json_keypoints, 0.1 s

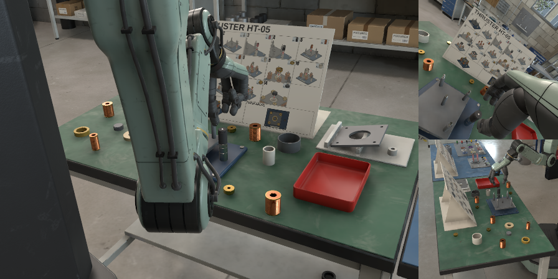R 488 285 142, 2 3 -100, 98 20 2, 44, tips 19 24 149, 31 88 150, 8 87 150, -13 48 80. Base. Camera -175 -349 565, 61 63 -47, 70 -71 -5
{"arm": {"points": [486.0, 282.4, 262.1, 456.7, 279.1, 141.4, 519.4, 291.8, 142.8], "thumb": [19.3, 24.4, 148.6], "index": [30.9, 87.7, 149.9], "middle": [8.1, 87.4, 149.6], "ring": [-13.4, 48.3, 79.9]}, "base": [0.0, 0.0, 0.000]}

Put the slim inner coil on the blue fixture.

{"arm": {"points": [486.2, 282.5, 261.7, 456.7, 279.2, 141.1, 519.7, 292.0, 142.4], "thumb": [19.4, 24.4, 148.6], "index": [30.9, 87.8, 149.9], "ring": [-13.4, 48.3, 79.5]}, "base": [0.0, 0.0, -0.024]}
